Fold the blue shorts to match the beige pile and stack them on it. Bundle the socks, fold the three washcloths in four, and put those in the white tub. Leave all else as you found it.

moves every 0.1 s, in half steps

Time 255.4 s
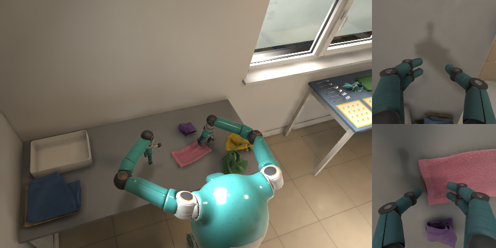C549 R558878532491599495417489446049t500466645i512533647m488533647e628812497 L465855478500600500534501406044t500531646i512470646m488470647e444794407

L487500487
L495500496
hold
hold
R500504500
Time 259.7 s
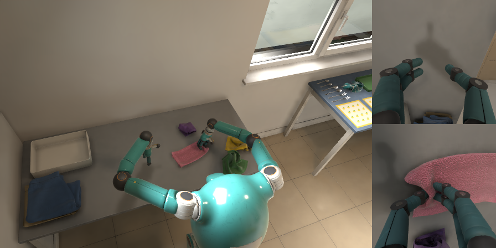C549 R553887528477596485421473445002t500486646i512506648m488504646e627819495 L464855477499600500534500406044t500531646i512470646m488470647e443794405

Rt500531482
hold
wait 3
R500502500501500496500
R501494498502500494500
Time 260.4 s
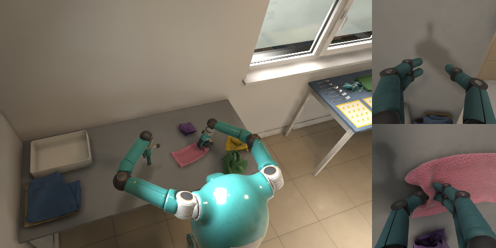C549 R553886528478596485421473445001t500486645i512505647m488504646e627819495 L464855477499600500534500406044t500531646i512470646m488470647e443794405

R497486497504500493500
R495480496507500492500
R491474495508500490500
R489474494506500489500
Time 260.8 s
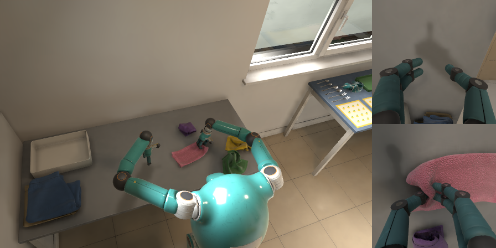C549 R552882527484598489419481444001t500486645i512505647m488503646e626816496 L464854477499600500534500406044t500531646i512470646m488470647e443794405

R486476491506500487500
R484476490508500488500
R483478488508500488500
R482480485508500488500
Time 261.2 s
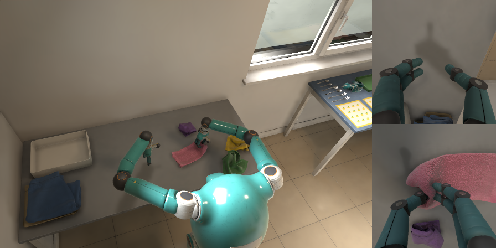C549 R549878526491599494418489443001t500486645i512505647m488503646e621812497 L464854477499600500534500406044t500531646i512470646m488470647e443794405

R481484487508500490500
R483486488505500491500
R486490491504500493500
R489494494504500495500
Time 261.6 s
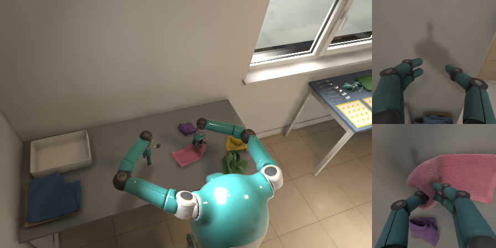C549 R545874523499600500418499443000t500486645i512504647m488503646e616809496 L464854477499600500534500406044t500531646i512470646m488470647e443794405

R493498496
hold
R500500500
hold
R500500500
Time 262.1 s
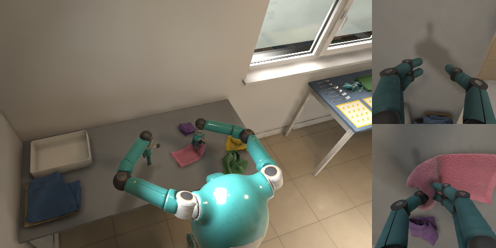C549 R544874522500600500418500443000t500486645i512504647m488503646e615809496 L464854477499600500534500406044t500531646i512470646m488470647e443794405

R495496496501500498500
R490492492504500495500
R483488488504500493500
R479486487505500491500
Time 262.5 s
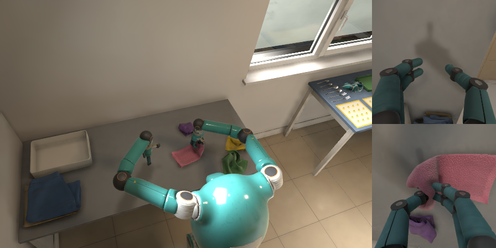C549 R542872520504600502418504443000t500486645i512504646m488503646e612808496 L464854477499600500534500406044t500531646i512470646m488470647e443794405

R474486483508500488500
R470486482509500486500e453480488
R469490479509500486500e448482485
R467494478509500486500e448488480
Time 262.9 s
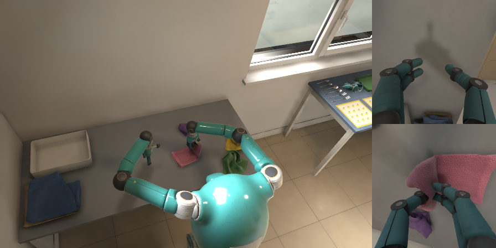C549 R536869516513599509419516444000t500486646i512504646m488503646e602805493 L464855477499600500534500406044t500531646i512470646m488470647e443794405

R467500478511500487500e447494476
R468506476510500489500
R469510479508500488500m500479488
R469514479508500488500
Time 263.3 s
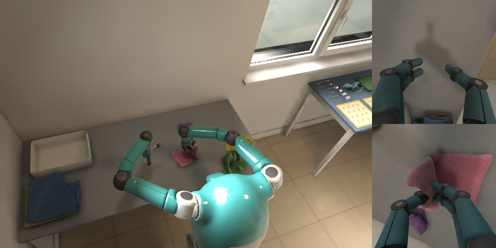C549 R529871512522596515421527445000t500486646i512504646m488503646e590804488 L464854477499600500534500406044t500531646i512470646m488470647e443794405

R469514479509500486500
R470516482511500487500
R472520482508500490500
R474522483507500492500
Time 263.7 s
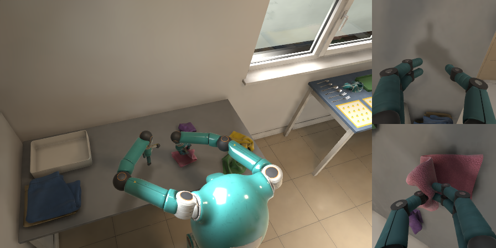C549 R523875508531593521424537447000t500486646i512504646m488502646e578806478 L464855477499600500534500406044t500531646i512470646m488470647e443794405

R477522486507500492500
R481522487507500492500
R486520491504498493500
R489514494503498497500
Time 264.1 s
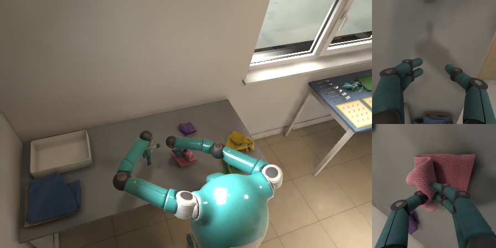C549 R520879505536590525426543449000t500486646i512504646m488502645e569809467 L464855477499600500534500406044t500531646i512470646m488470647e443794405

R494508498503500499500
hold
hold
hold
hold
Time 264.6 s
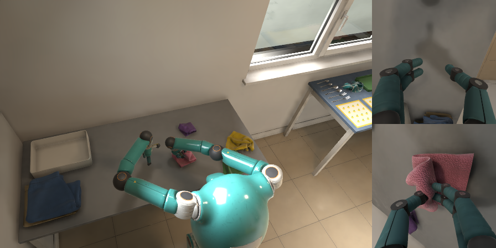C549 R520880505536590525426544449000t500486646i512504646m488502645e567810464 L464855477499600500534500406044t500531646i512470646m488470647e443794405

R499500497494500506500t500526485i500482490m500484491
R499500497490500511500t500509494i500500497m500502498
R498498499489500515500t500488499i500522500m500523501
R497498497490500516500t500480500i500523501m500525501
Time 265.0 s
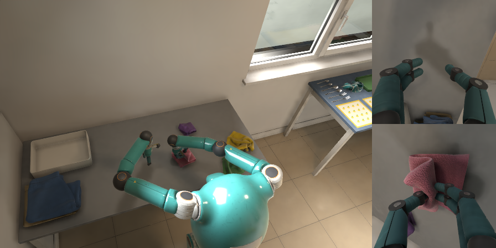C549 R519879505528594519423534446015t500482644i512514646m488514646e572809471 L464855477499600500534500406044t500531646i512470646m488470647e443794405

R497498495489500515500t500477502i500528501m500528501
R497500497489500515500t500488501i500515500m500515500
R496500499489500515500i500507500m500507500
R497498497489500515500m500501500
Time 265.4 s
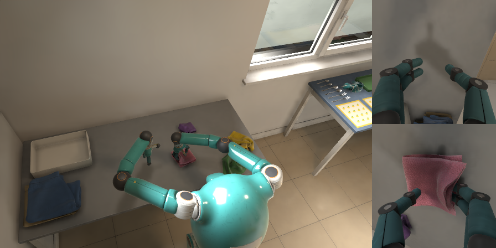C549 R518879504518597513420522444051t500465646i512533646m488533646e579810478 L464855477499600500534500406044t500531646i512470646m488470647e443794405

R497498497489500515500t500501500
R497498497490500516500e528498522
R497500497490500516500
R497498497489500515500
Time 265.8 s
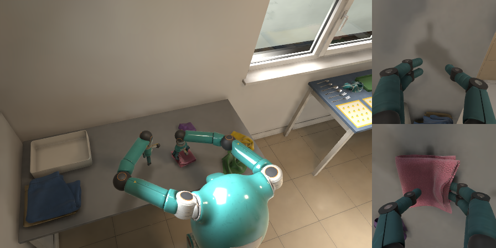C549 R517879503505600504418507443050t500466646i512533646m488533646e585810483 L464854477499600500534500406044t500531646i512470646m488470647e443794405

R497500497489500515500
R496498499489500515500
R497500497489500515500
R499500497491500514500
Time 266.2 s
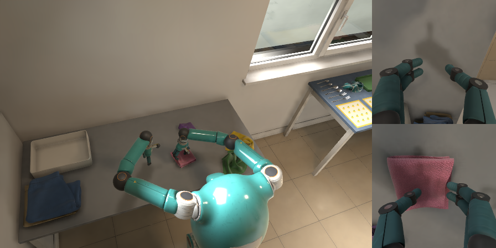C549 R516878502494600496418493443050t500466646i512533646m488533646e591812486 L464855477499600500534500406044t500531646i512470646m488470647e443794405

R498498499495500509500
R498500499497500503500
hold
hold
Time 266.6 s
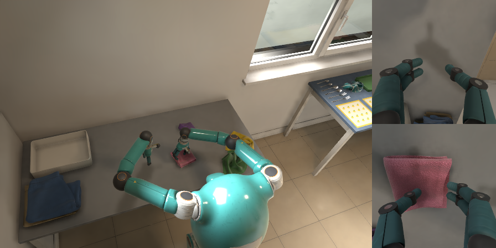C549 R515878502491599494418490443050t500466646i512533646m488533646e593813487 L464855477499600500534500406044t500531646i512470646m488470647e443794405

R497500497499500502500
R493500496499500504500
R488500492496500507500
R483500488493500508500
